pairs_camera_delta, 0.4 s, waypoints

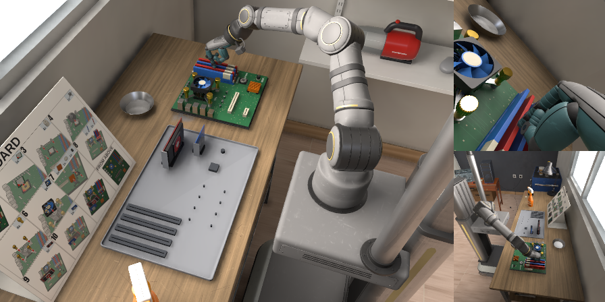R -38 -277 1378, -3 65 76, -95 -25 17, 0, tips 18 37 67, 15 41 105, 5 37 63. Base. Camera 926, 3 -65 -76

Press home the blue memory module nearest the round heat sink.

position x=-6 y=+10 z=-9 rotation rx=-0.1 ry=+0.2 rz=+0.2 thumb thumb_x=+0 thumb_y=+0 thumb_z=+0 index index_x=+0 index_y=+0 index_z=+0 middle middle_x=+0 middle_y=+0 middle_z=+0 | base forward=+0 left=-1 turn_left=+0.0
